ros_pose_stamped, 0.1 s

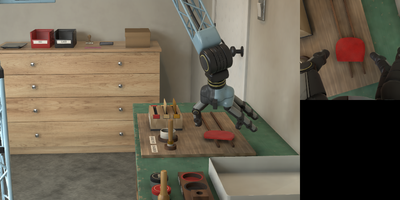R 649 -496 75, 28 35 -90, 79 -62 1, 117, tips 0 -71 176, 30 125 157, 0 69 178, -30 124 157. Camera -202 -1860 569, 38 89 -25, 92 -40 0
pose: {position: {x: 0.6493, y: -0.4959, z: 0.0749}, orientation: {x: -0.876, y: -0.425, z: -0.207, w: 0.097}}
gripper: {position: 0.1170}
thumb: {thumb_x: 0.0000, thumb_y: -0.0710, thumb_z: 0.1761}
index: {index_x: 0.0303, index_y: 0.1247, index_z: 0.1568}
middle: {middle_x: 0.0000, middle_y: 0.0693, middle_z: 0.1783}
ring: {ring_x: -0.0303, ring_y: 0.1244, ring_z: 0.1569}

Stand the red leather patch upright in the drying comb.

pose: {position: {x: 0.6524, y: -0.4941, z: 0.0627}, orientation: {x: -0.874, y: -0.429, z: -0.206, w: 0.098}}
gripper: {position: 0.1172}
thumb: {thumb_x: 0.0000, thumb_y: -0.0714, thumb_z: 0.1760}
index: {index_x: 0.0303, index_y: 0.1249, index_z: 0.1565}
middle: {middle_x: 0.0000, middle_y: 0.0696, middle_z: 0.1783}
ring: {ring_x: -0.0303, ring_y: 0.1242, ring_z: 0.1575}
